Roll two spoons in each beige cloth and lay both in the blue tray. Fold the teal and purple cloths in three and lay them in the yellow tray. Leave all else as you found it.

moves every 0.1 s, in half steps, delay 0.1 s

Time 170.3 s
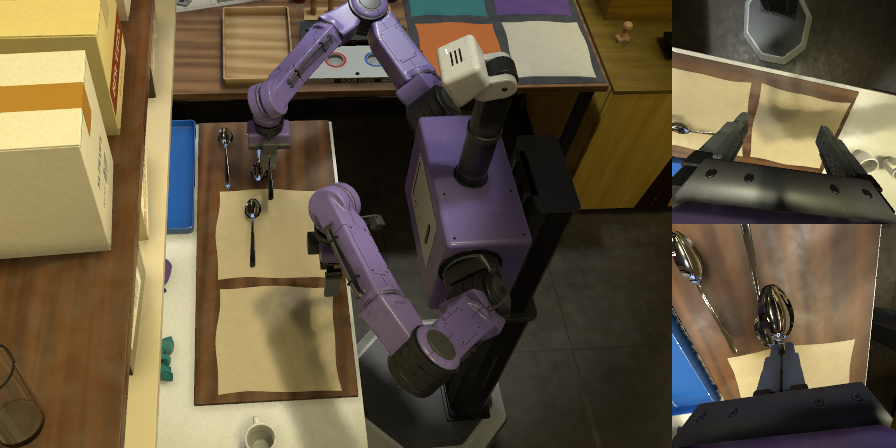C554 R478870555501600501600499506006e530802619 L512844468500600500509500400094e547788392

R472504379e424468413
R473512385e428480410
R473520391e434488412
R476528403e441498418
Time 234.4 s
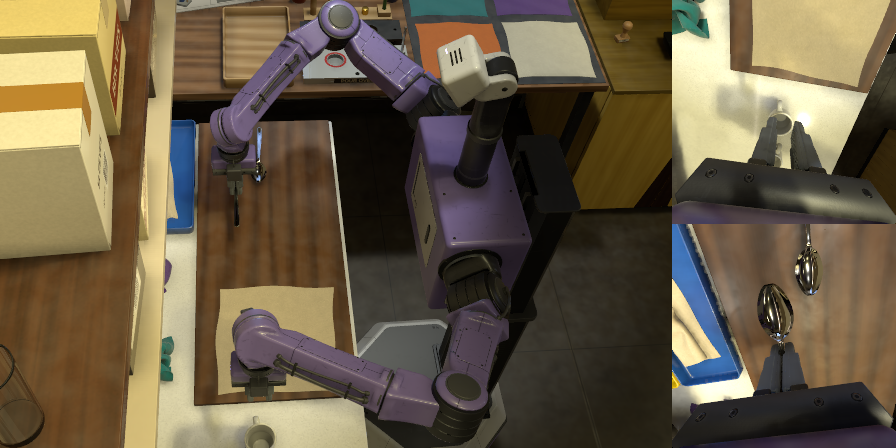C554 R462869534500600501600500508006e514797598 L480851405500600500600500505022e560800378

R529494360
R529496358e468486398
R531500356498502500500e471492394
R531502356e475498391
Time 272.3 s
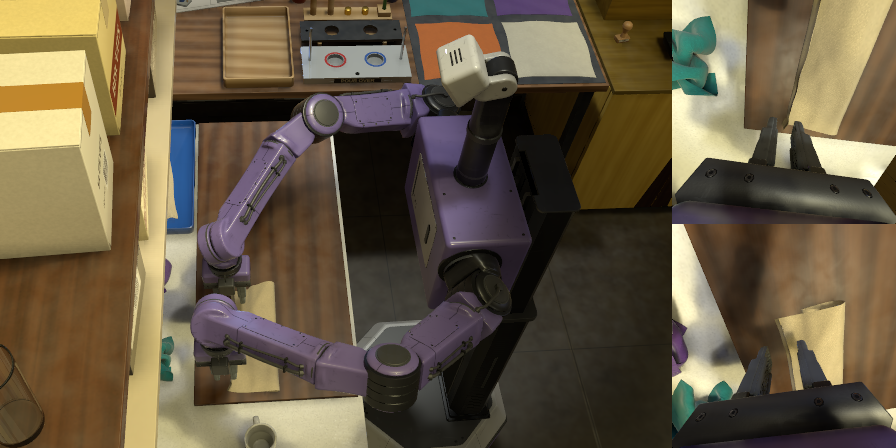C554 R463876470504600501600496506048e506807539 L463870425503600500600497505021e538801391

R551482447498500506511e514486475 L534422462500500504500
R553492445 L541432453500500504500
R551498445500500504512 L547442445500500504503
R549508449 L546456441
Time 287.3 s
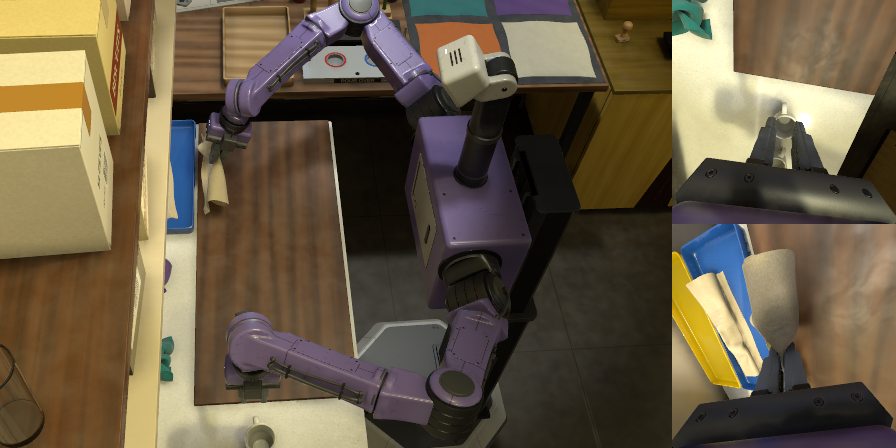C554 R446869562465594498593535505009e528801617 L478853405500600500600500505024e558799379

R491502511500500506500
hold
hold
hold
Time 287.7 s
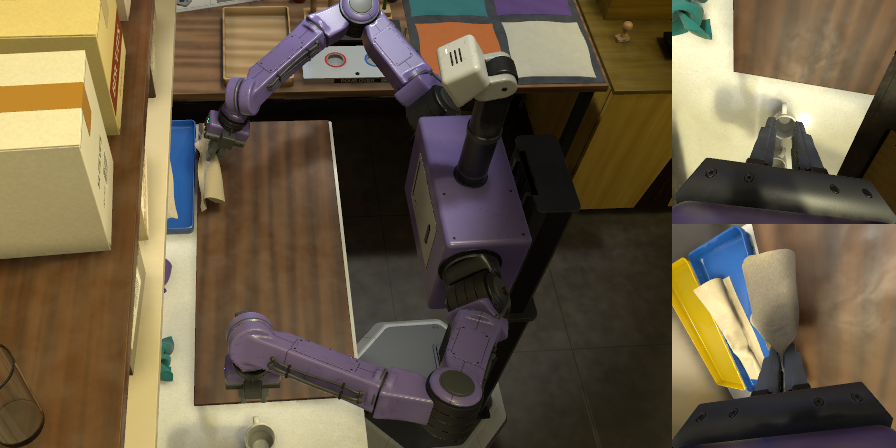C554 R445869563463593498593538505009e528802618 L478853405500600500600500505024e558799379

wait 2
R500506498
R498514498
R494522498500500498500
R492526498
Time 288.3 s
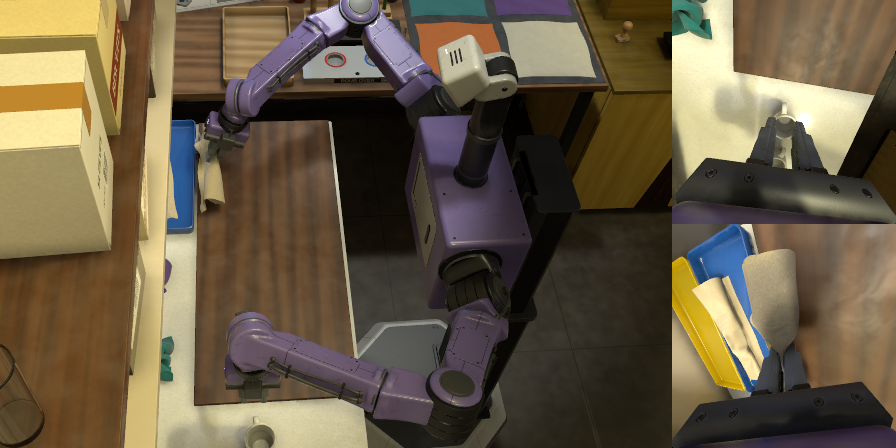C554 R445871563463593498593537505009e528803618 L478853405500600500600500505024e558799379

R488526499
R484524499
R478522497
R474520498
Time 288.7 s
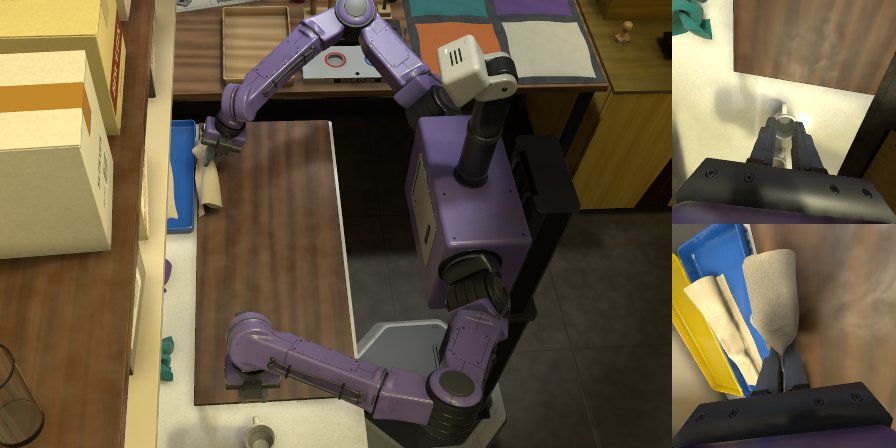C554 R442875563463593498593537505009e525803616 L478853405500600500600500505024e558799379

R466514496500500500500
R462512496500500498500
R458508497
R456504497
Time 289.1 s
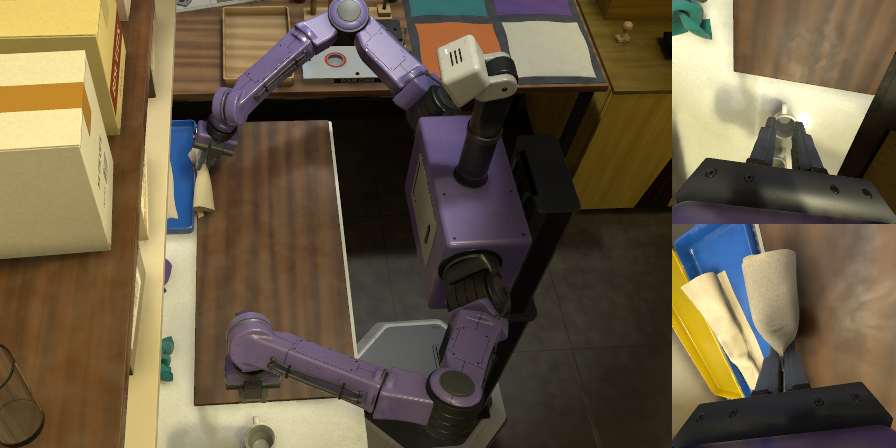C554 R437877562464593498593536505009e521804612 L478853405500600500600500505024e558799379

R456502497
R456500497500500500500
R458502497e474514476
R460504496
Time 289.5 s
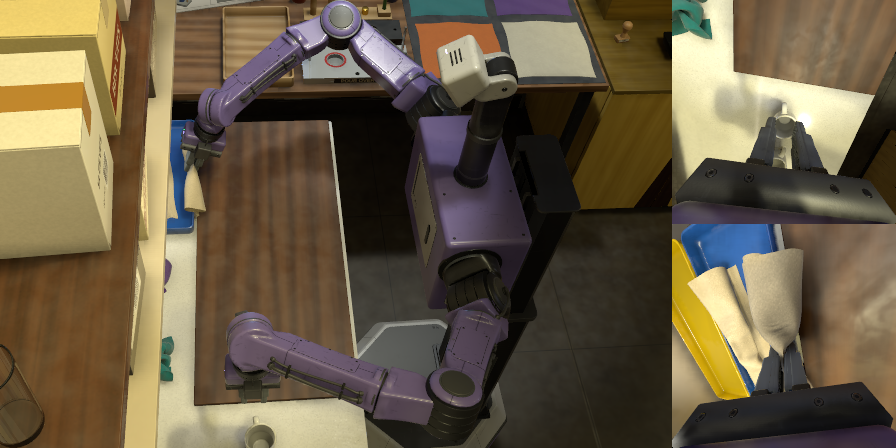C554 R430878562465594498593535505009e517805608 L478853405500600500600500505024e558799379

R464510498
R468512498500500500500
R472516498
R478518497
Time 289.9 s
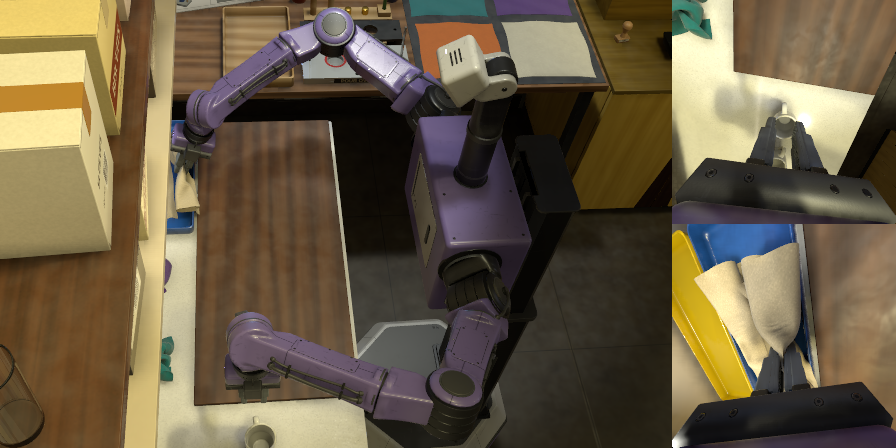C554 R425880561465594498594535505009e514807604 L478853405500600500600500505024e558799379

R482518497500500500500
R488518499500500498500
R492512500
R496508500
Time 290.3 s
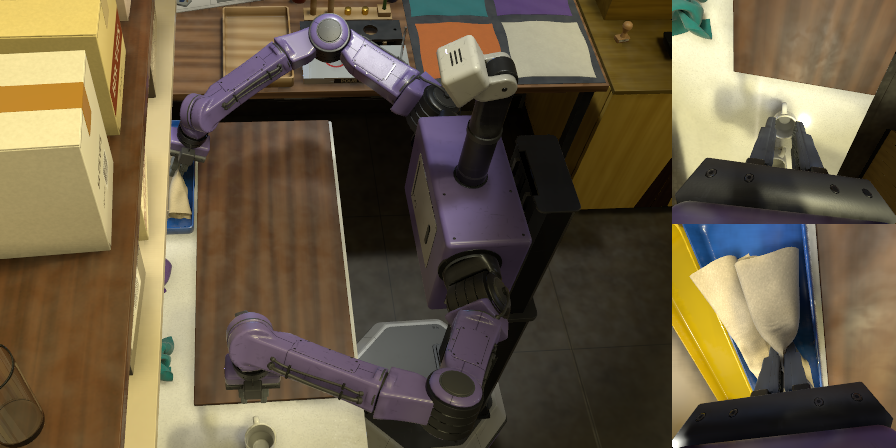C554 R422883561466594498594534505009e512809602 L478853405500600500600500505024e558799379

hold
hold
hold
R500500500500500500510
R500502500500500500519
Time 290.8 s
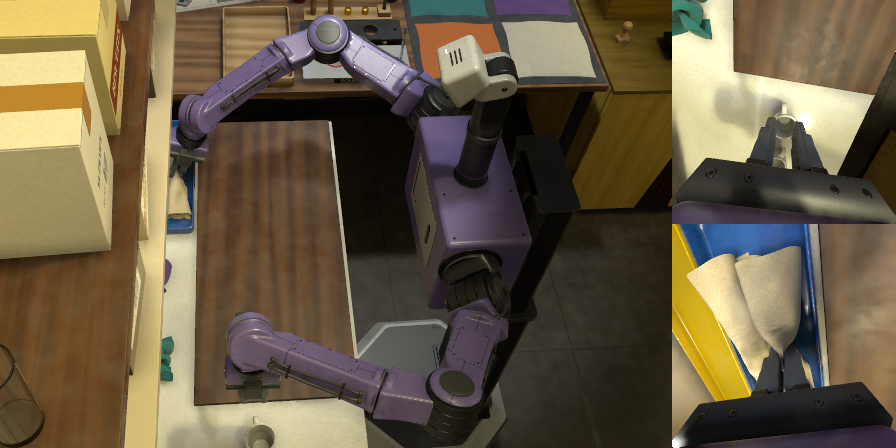C554 R422883561466594498594534505009e511809602 L478853405500600500600500505024e558799379

R498500500
R498498500
R504486500
R512472499
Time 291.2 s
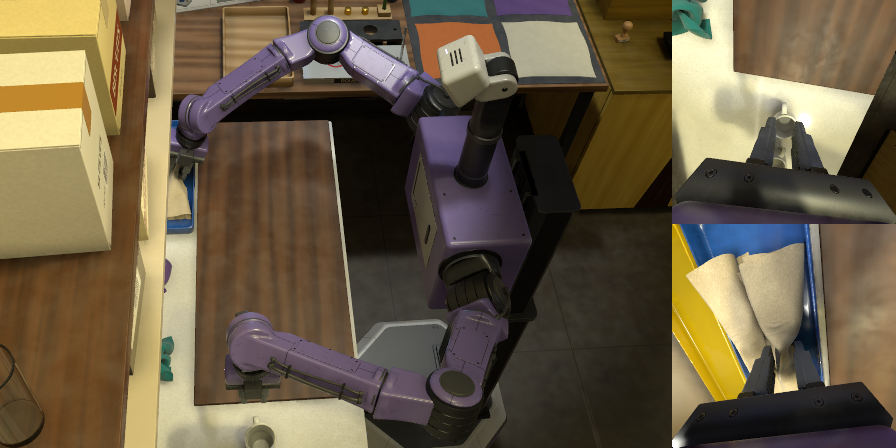C554 R422883561466594497594534505028e511809602 L478853405500600500600500505024e558799379

R522458499500500504500
R532448498500500508500
R540446496499500510500
R548450493499500512500e543478543
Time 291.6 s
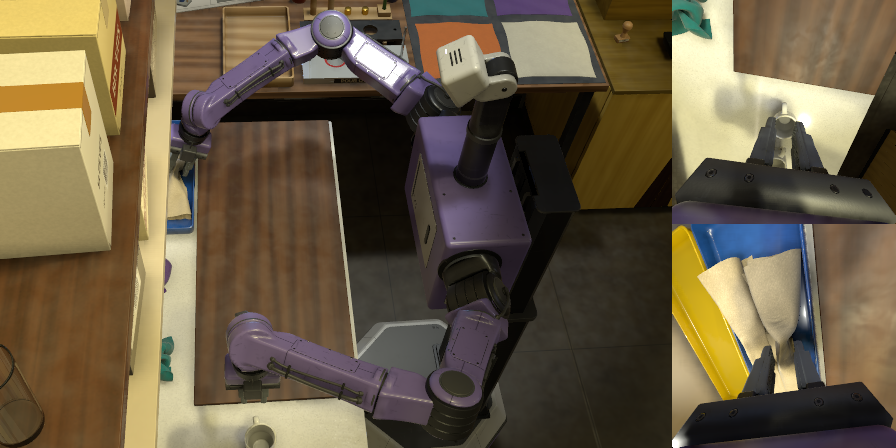C554 R425877561464593498593536505028e515805605 L478853405500600500600500505024e558799379

R548462493499500512500
R546472491499500512500
R532484494
hold
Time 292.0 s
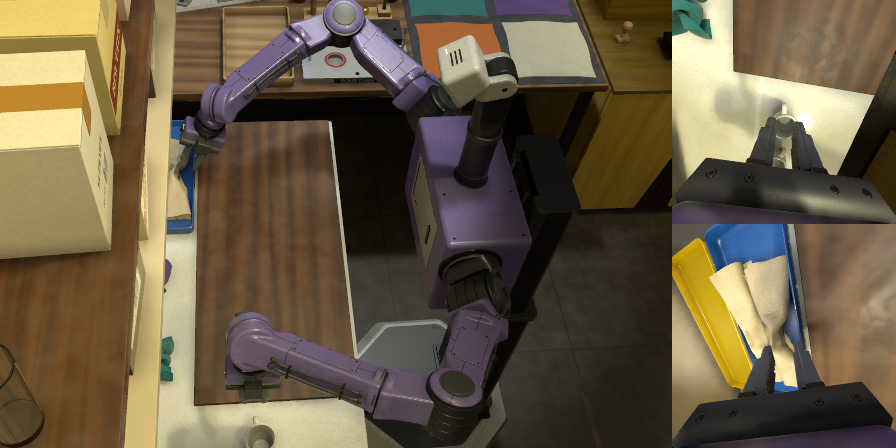C554 R432871560458591497590542505028e521802611 L478853405500600500600500505024e558799379

R508498498500500502500
hold
hold
hold
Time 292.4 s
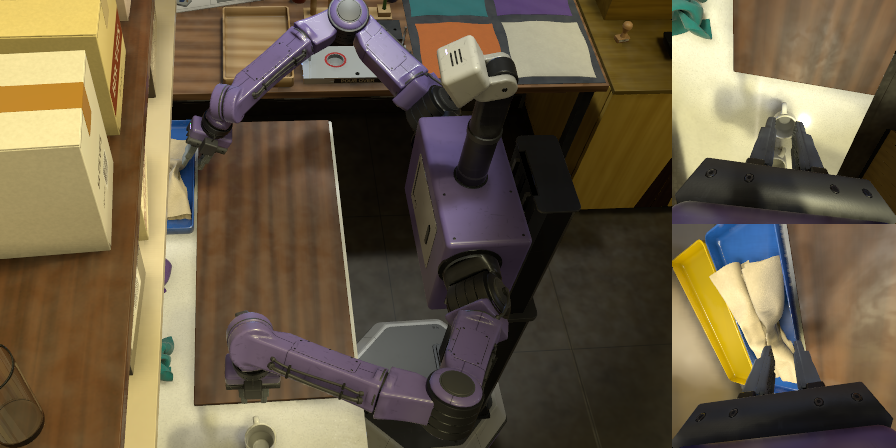C554 R433870559456590497590544505028e522802612 L478853405500600500600500505024e558799379

R500498494506488504500 L498500508498500508500
R499498488514476507500 L495498518499500514500
R499496478521466509500 L490498531499500522500
R498494472523462511500 L486498539499500524500
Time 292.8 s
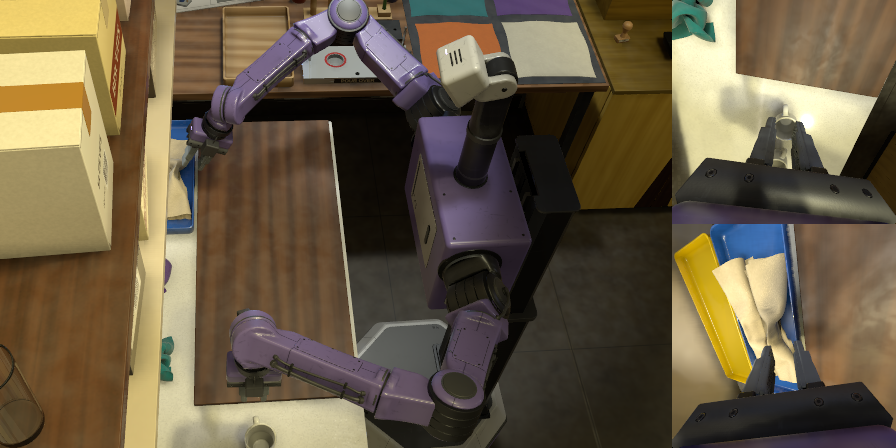C554 R433870558454589498588546515028e521802611 L477853407494600499600506505024e559800378

R498494464523460511500 L483498547500500526500
R495494458523460513500 L479498555500500526500
R495494454525460512500 L476500564500500526500
R493494450525460512500e481498477 L474502570498500526500
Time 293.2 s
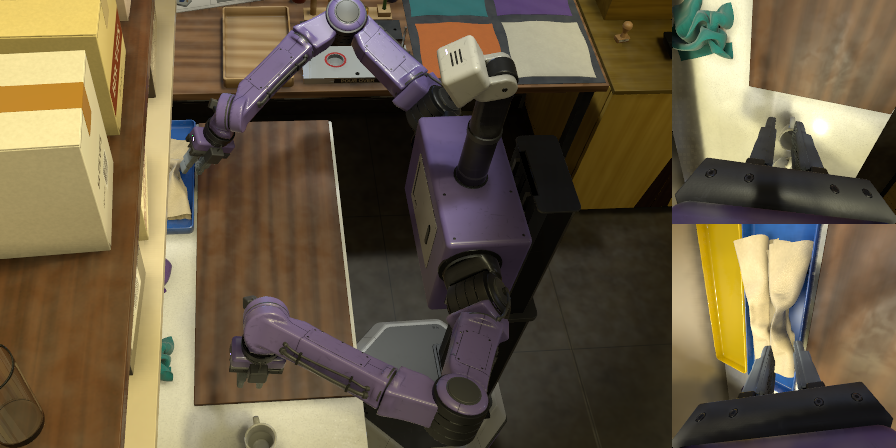C554 R433869552449586498579547539028e520801609 L474853414480598499598520505024e560801378

R491494444525460510500 L471506576498498526500
R488494441523460511497 L467506580500500526503e471498512
R486496439523460511497 L463510584500500526500
R484496437523460513497 L459512585500500526500
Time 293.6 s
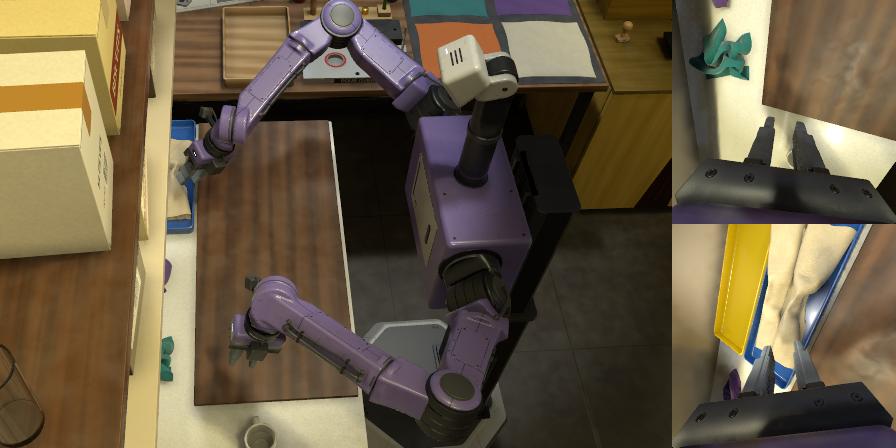C554 R431869543445583498566545560025e516800604 L469853426467594497594533505027e556800379

R482494433523460513500 L455516587500500526500
R480496433523460513500 L453518589500500526500
R476498433523460513500 L451522589500500526500
R474500433523460511500e473508456 L449526587500500526500
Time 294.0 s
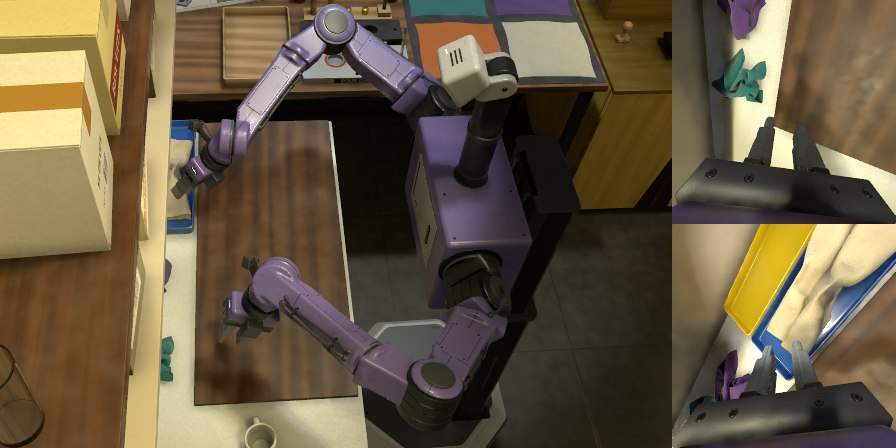C554 R428868533440580496548540578025e512799597 L462856440455589497589545505027e548798384

R472500436523460511500e473510456 L449528583500500526500
R472500436523460511500e475510455 L447530581500500526500
R470500440523460513500e477510457 L449532575500500526500
R470502442523460513500e477514457 L448534571500500526500
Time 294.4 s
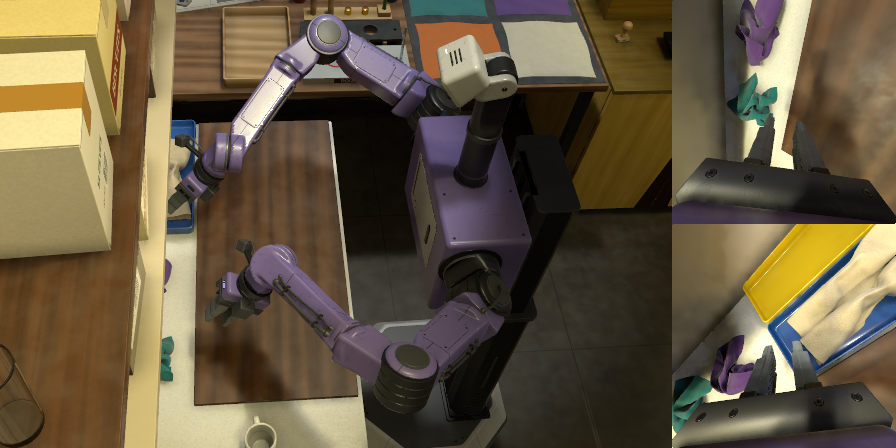C554 R424868523437577492528531591025e508801590 L454861452443582496582557505027e538798392

R469502448523460513500e480516461 L450534565498500528500
R469504450523460513500e482516465 L452532561498500528500
R471504456523460513500e484516469 L455532553498500526500
R473504460523460513500e486516473 L459530549500500526503
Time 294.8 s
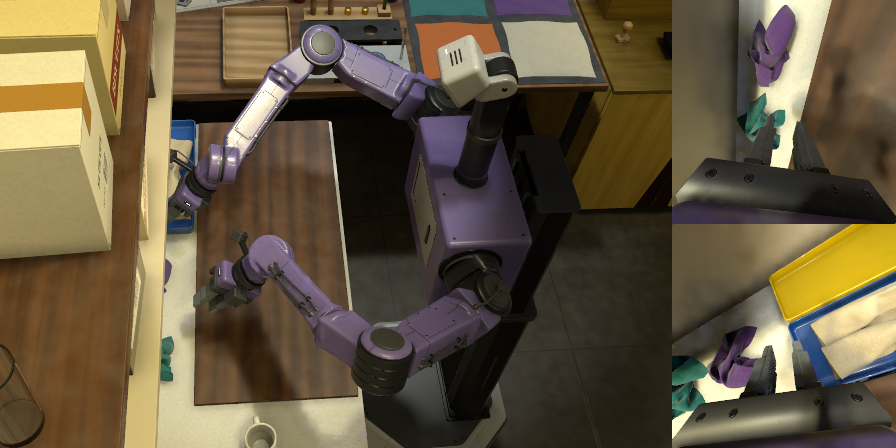C554 R419869515434574488506521598025e505803585 L447866462432574495573568505027e530800399

R476504465523462513500 L463528542500500526500
R478502469523460513500 L468526536500500526500
R480502473523460513500 L472522530498500526500
R485502479523462511500 L477518523498500526500
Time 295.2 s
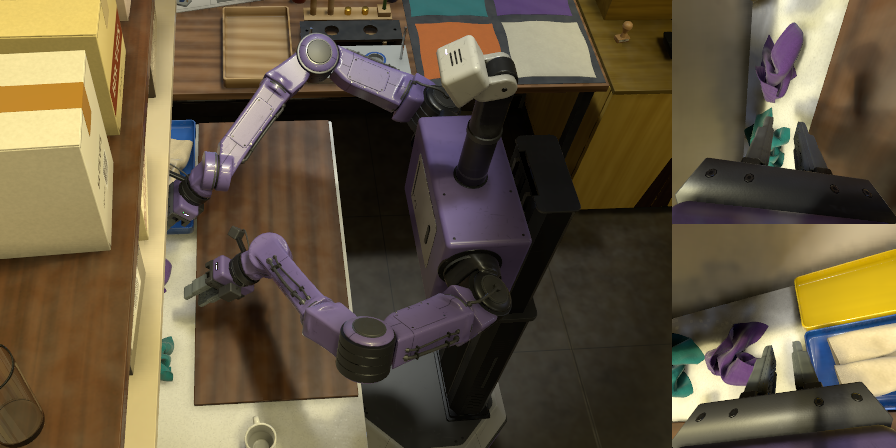C554 R415869510432572483484508598025e504805581 L441870468423564494564577504030e524803405

R491502487517472509500 L485512517
hold
R498500498
L500500500500500502500
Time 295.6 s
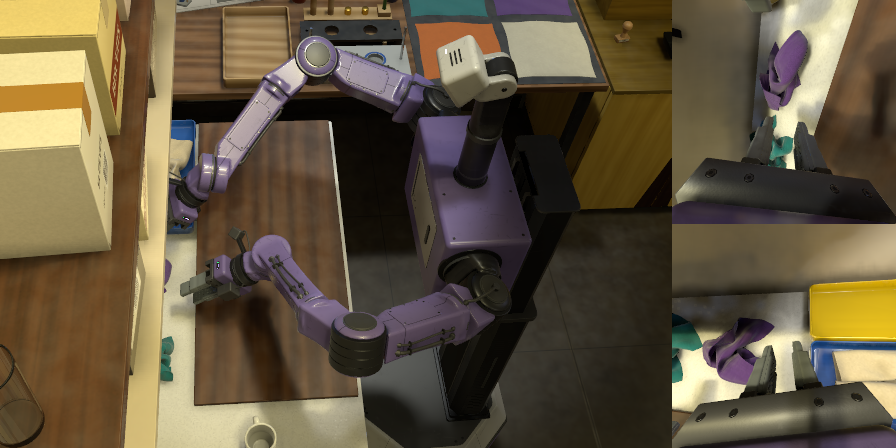C554 R414869509432571480472500596025e503806581 L439872470418558494557582504030e522804408

hold
hold
R496502494500502498500
R489504489 L500498500
R481508479502504496500
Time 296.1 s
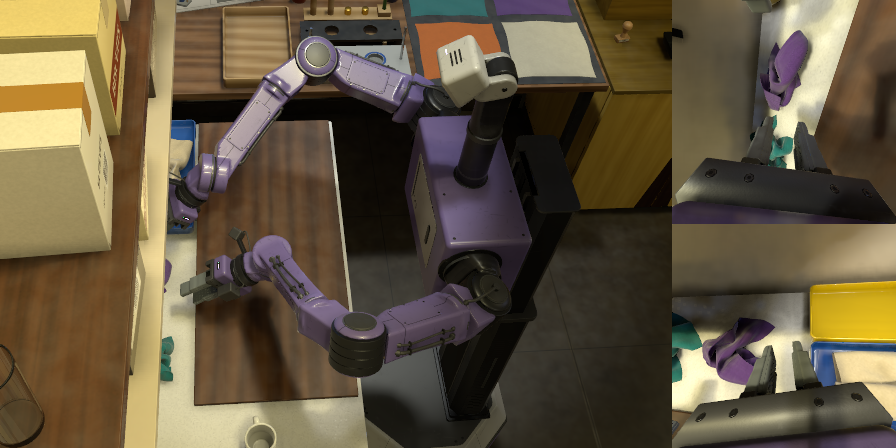C554 R414870508432571480472500596025e503806579 L439872470418557494557582504030e522804407

R470512472502506496500
R460518462502506496500
R451522457502506496500
R447528451e483556417
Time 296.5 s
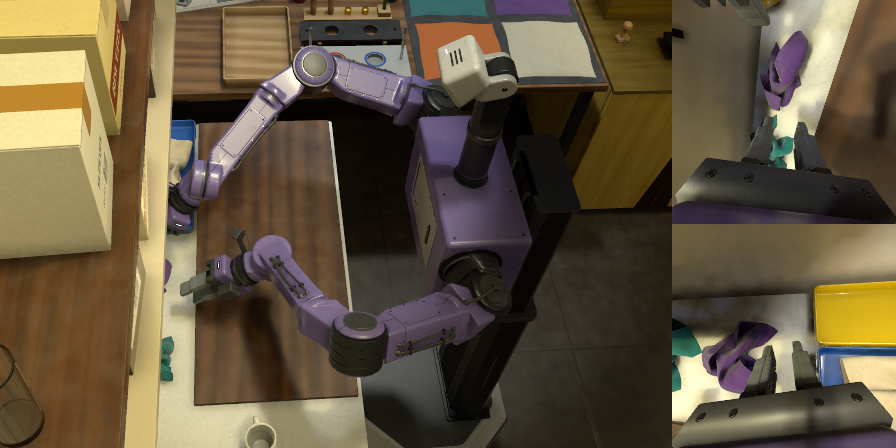C554 R409872504433572483475500597025e501810571 L439872470418557494557582504030e522804407

R445534449500506496500e488566407
R445542451e494576400
R449548457500506498500e504580396
R458550467
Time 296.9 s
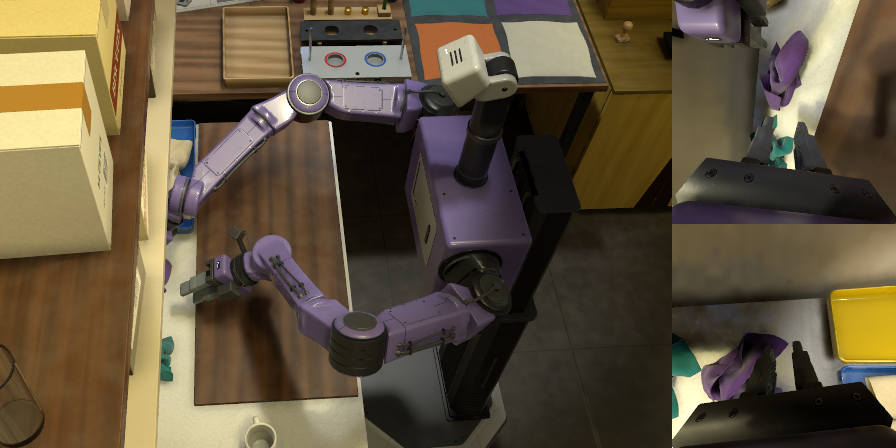C554 R400877496435574485477500597025e499820556 L439872470418557494557582504030e522804407

R468548474
R479542483
R485532491500500500500
R492520497
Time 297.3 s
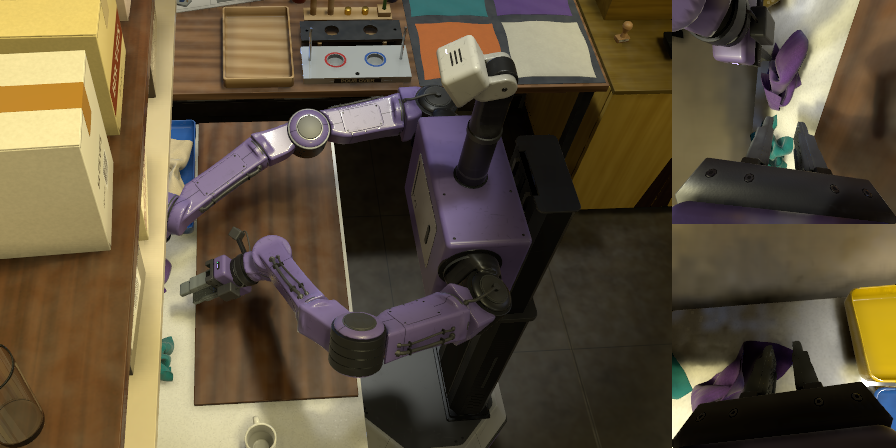C554 R395884492435574486479500598025e502830543 L439872470418557494557582504030e522804408

hold
hold
hold
hold
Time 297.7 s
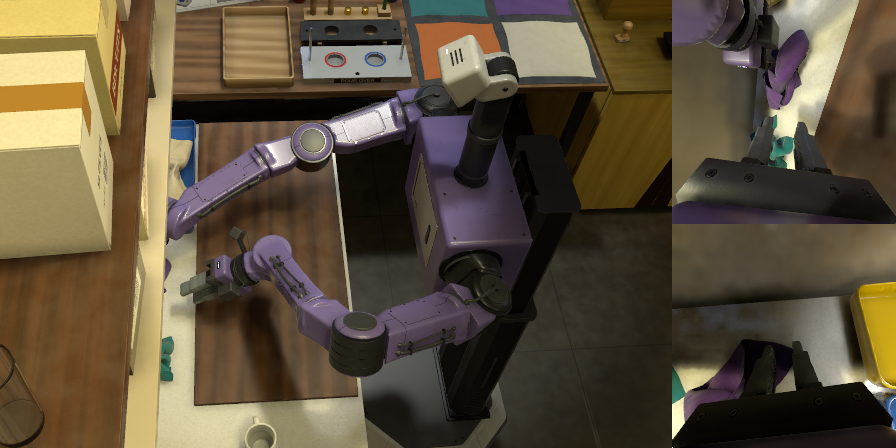C554 R395885492435574486479500598025e503832541 L439871470418557494557582504030e522804408

R500504500500500500496
hold
R500504500500500500497
R500504500500500500490
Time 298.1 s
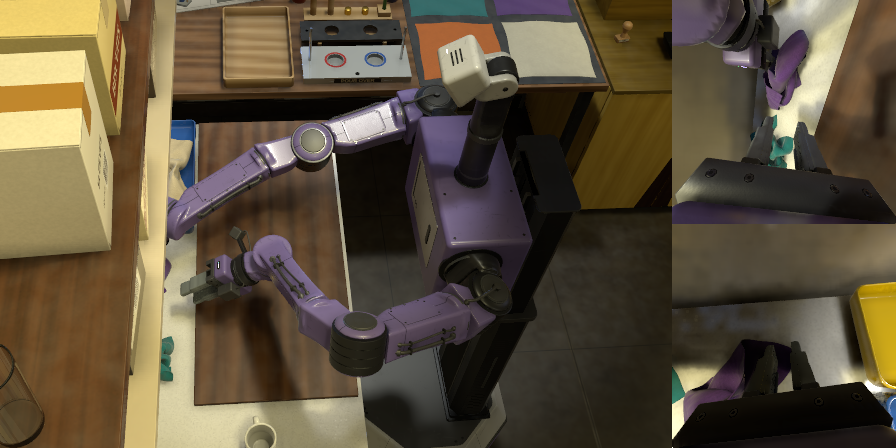C554 R395885492434574486479500598019e503832541 L439871470418557494557582504030e522804407

hold
R500504500500500500509
hold
hold
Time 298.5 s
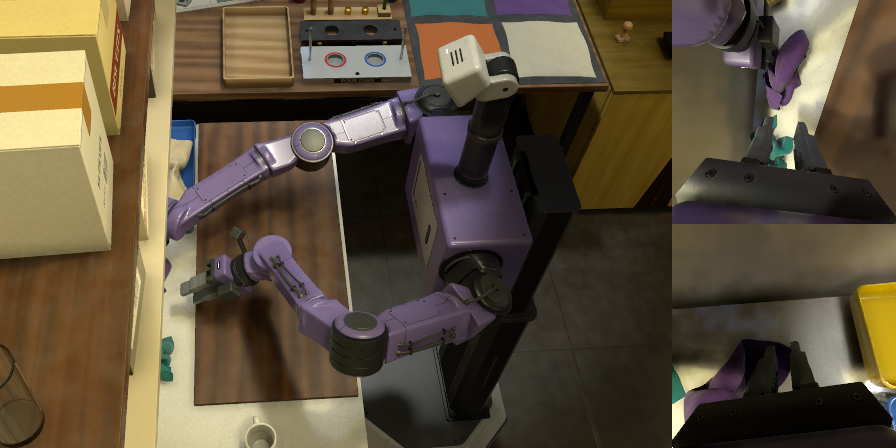C554 R395885492434574486479500598021e503832541 L439871470418557494557582504030e522804407

R500504500500500498496
hold
hold
hold
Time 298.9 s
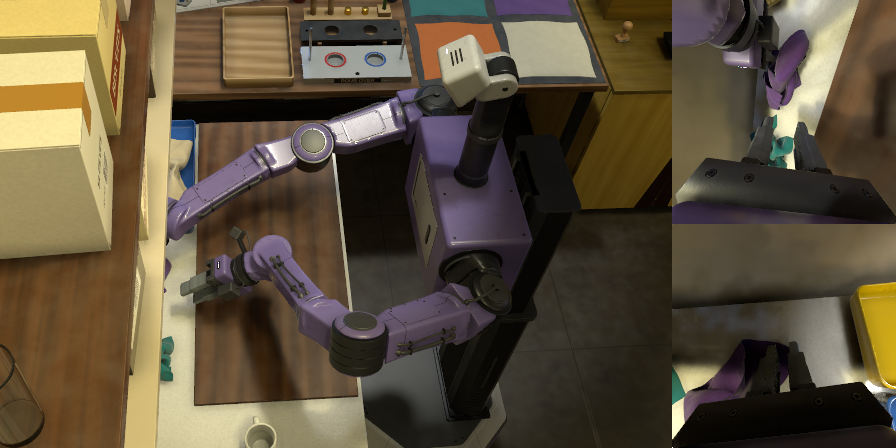C554 R395885492435574486479500598017e503832540 L439871470418557494557582504030e522804407

hold
hold
R500504500500500500496
R500504498
hold
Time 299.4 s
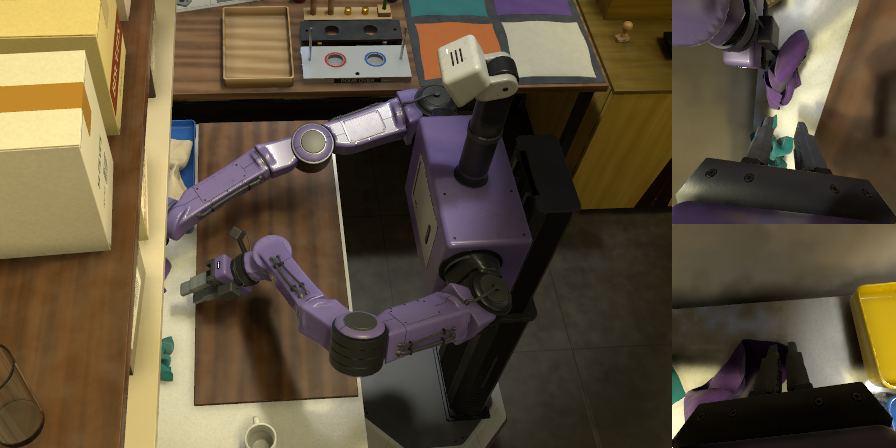C554 R395885492434574486479500598013e503832540 L439871470418557494557582504030e522804407

hold
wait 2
R500504500500500500497
R500504498500500500505
hold
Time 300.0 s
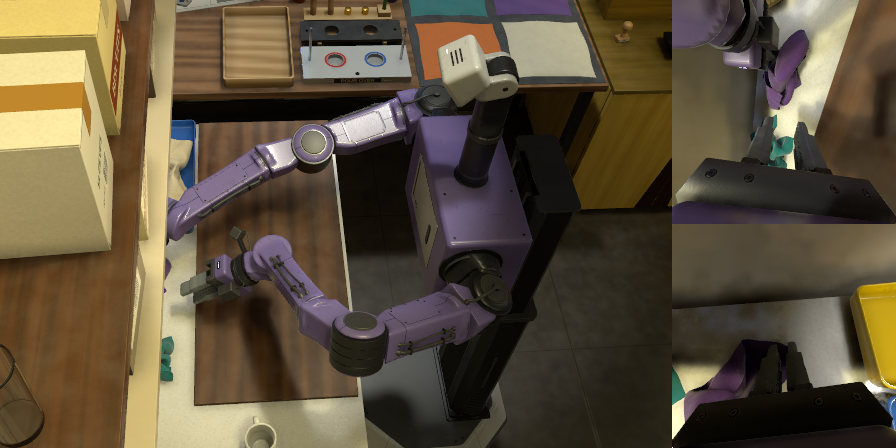C554 R395885492434574486479500598008e503832540 L439871470418557494557582504030e522804407

hold
hold
hold
R500504500500500498497
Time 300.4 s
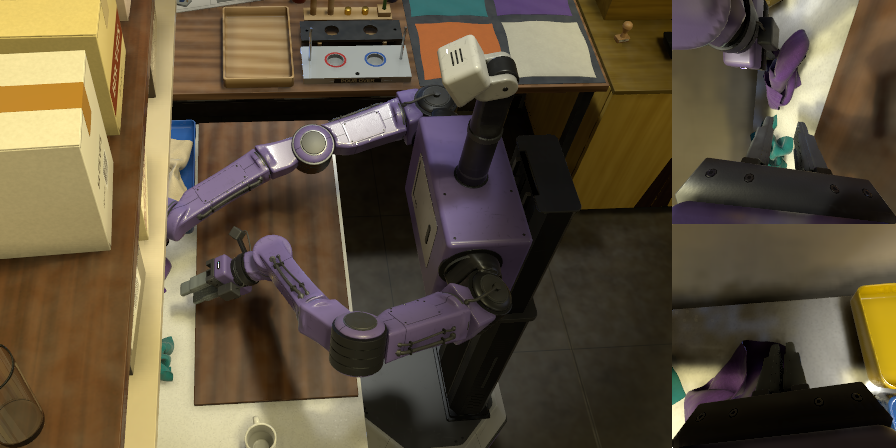C554 R395885492434574486479500598008e503832540 L439871470418557494557582504030e522804407

hold
R500506500500500498507
hold
hold
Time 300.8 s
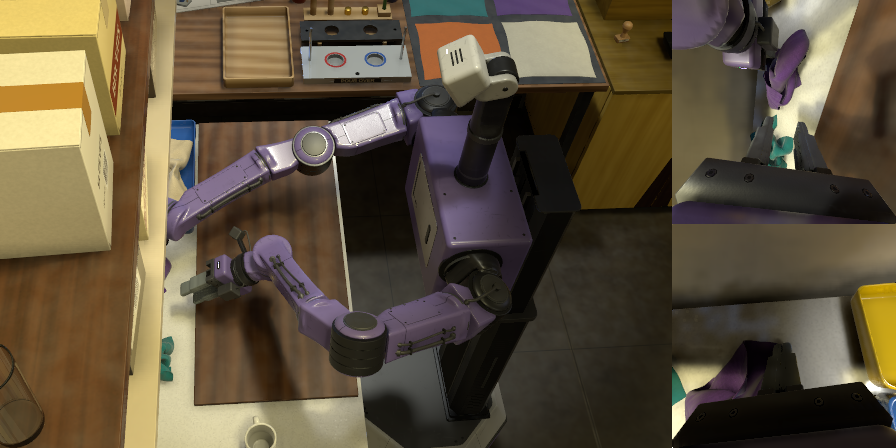C554 R395885492435574486479500598004e504833539 L439871470418557494557582504030e522804407

hold
hold
R502504500500500500497
hold
hold
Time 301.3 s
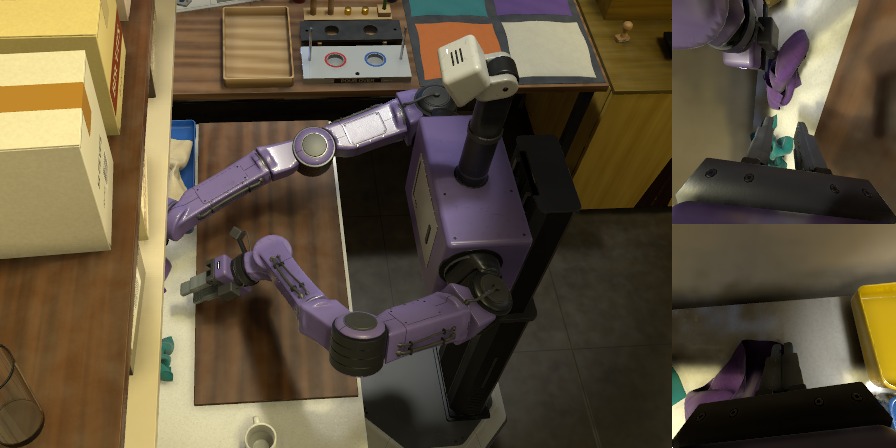C554 R395885492434574486479500598000e503833540 L440871470418557494557582504030e522804407

hold
hold
hold
R502498500
R506492502
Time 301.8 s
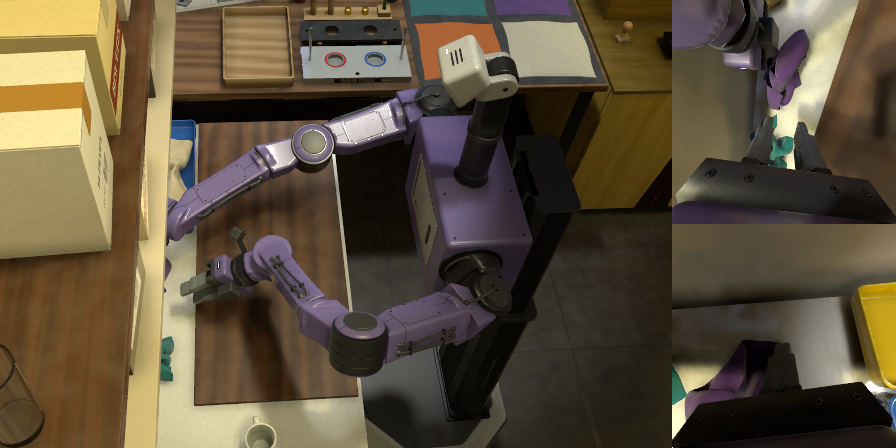C554 R395885492434574486479500598000e503832540 L439871470418557494557582504030e522804407

R510484503
R514476507
R516474507
R514476507
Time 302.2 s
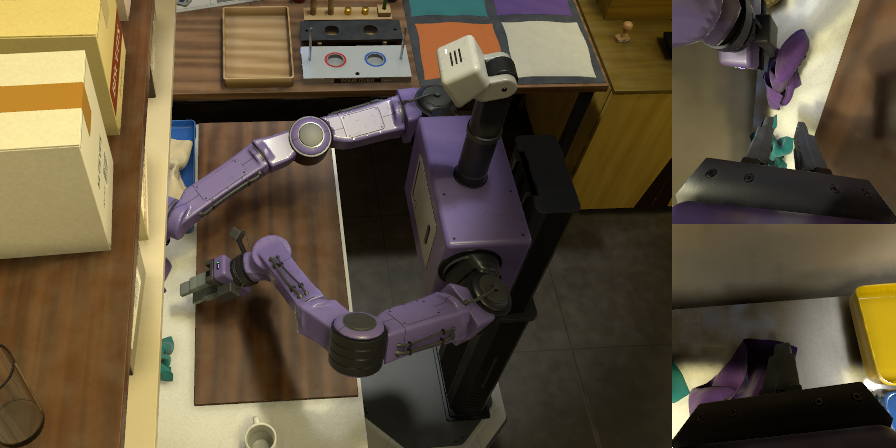C554 R396883492434574486479500598000e501827546 L439872470418557494557582504030e522804407

R510484505
hold
R502496502
hold
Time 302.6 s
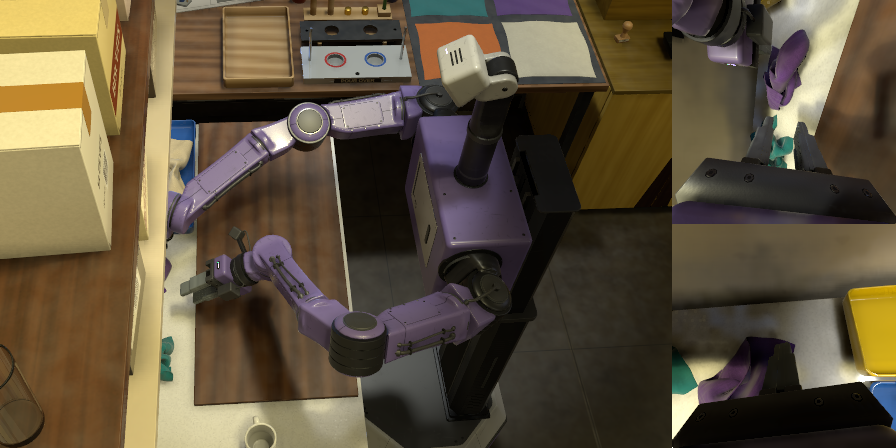C554 R398881493434574486479500598000e500824549 L439872470418557494557582504030e522804407

hold
hold
R500500496500494502528
R498502492498490502540
R495504486498486504529
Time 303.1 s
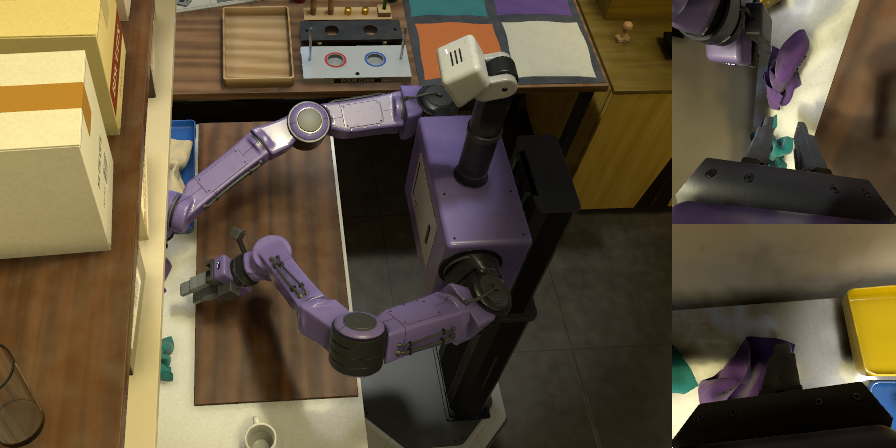C554 R398880493434574485478500597028e500824550 L439872470418557494557582504030e522804407

R495508482498484504500
R493514480498482504500
R493518480498482504500
R493522484
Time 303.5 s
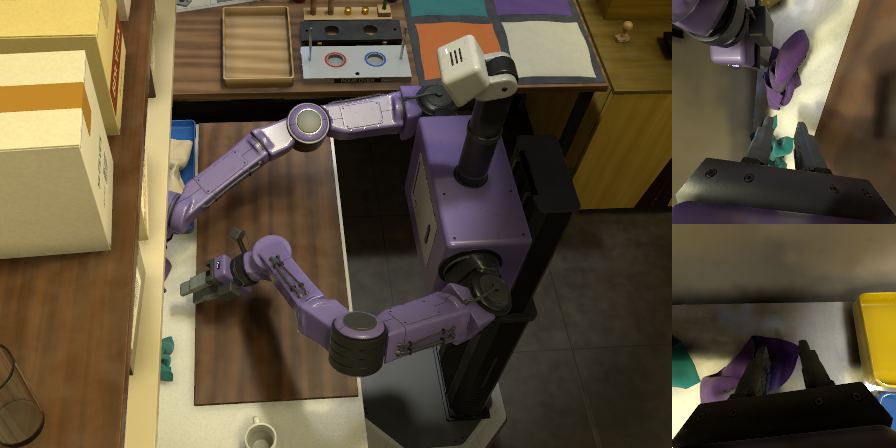C554 R397882490435573479470500595042e500827549 L439872470418557494557582504030e522804407

R493522490
R496518494
R498516496
hold
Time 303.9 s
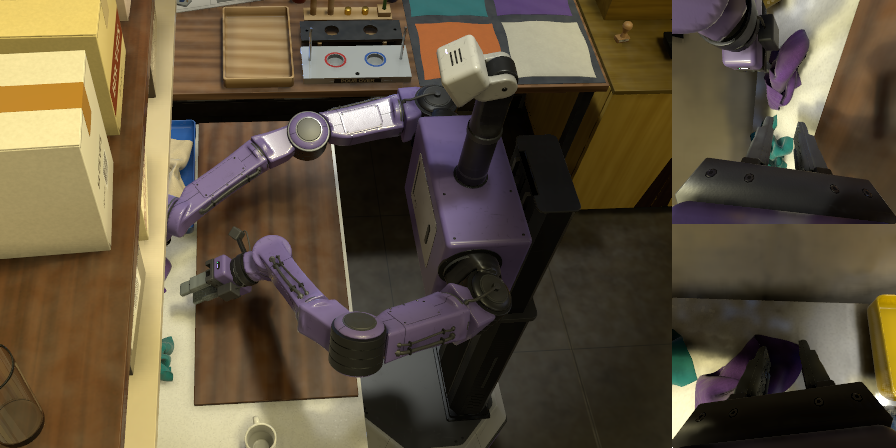C554 R396885488435572476466500594042e501830546 L439872470418557494557582504030e522804407

hold
hold
hold
R498504502500500500496
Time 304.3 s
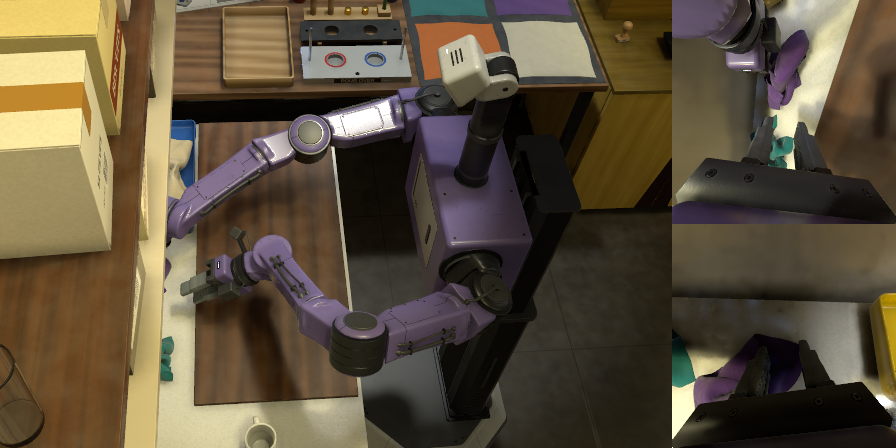C554 R396885488434572476466500594042e501831546 L439871470418557494557582504030e522804407

hold
R498506504500500498496
hold
R498504504500500498496
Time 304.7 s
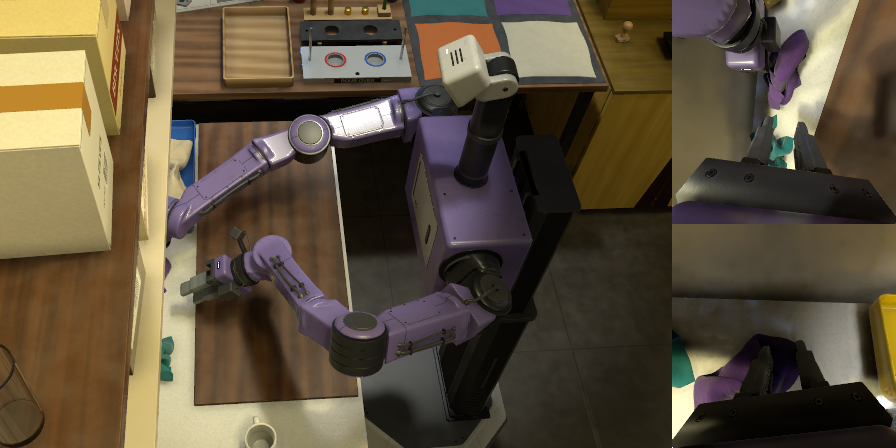C554 R395885488435572476465500594034e501831545 L439871470418557494557582504030e522804407

hold
R498504504500500500496
R498506506
R498504506500500500496
